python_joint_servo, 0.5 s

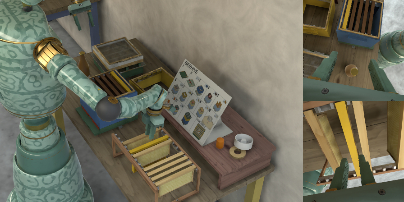R joints 44 72 -62 97 106 -96 52, 363 -447 210, -17 0 -99, 0 -100 0, 21. L joints 38 62 -27 115 132 -102 -19, 400 250 385, 0 -58 -82, -100 0 0, 62. Torso joints 372. Base. Camera -416 -1767 1664, 40 66 -64, 86 -51 0
right.servo_j([0.776, 1.263, -1.075, 1.698, 1.849, -1.678, 0.907])
right.gripper.move(0.021)
left.servo_j([0.655, 1.090, -0.467, 2.011, 2.297, -1.788, -0.329])
left.gripper.move(0.062)
torso.move(0.372)
base.move(0.000, 0.000, 0.000)

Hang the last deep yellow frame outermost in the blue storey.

right.servo_j([0.715, 1.179, -1.093, 1.588, 1.745, -1.580, 0.841])
